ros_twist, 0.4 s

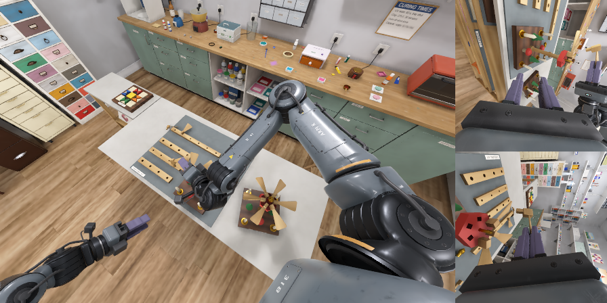R 521 -106 333, 95 -6 -30, 30 23 93, 6. L 469 136 243, 3 -78 -62, 5 -62 78, 33. Base. Camera 209 -47 868, 37 -35 -86, -69 -72 0

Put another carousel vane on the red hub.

right_twist: {linear: {x: -0.016, y: 0.171, z: -0.069}, angular: {x: -0.55, y: -0.07, z: 0.46}}
right_gripper: {position: 0.000}
left_twist: {linear: {x: 0.098, y: -0.046, z: 0.002}, angular: {x: 0.09, y: -0.51, z: -0.50}}
left_gripper: {position: 0.033}
cmd_vel: {linear: {x: 0.000, y: 0.000}, angular: {z: 0.000}}
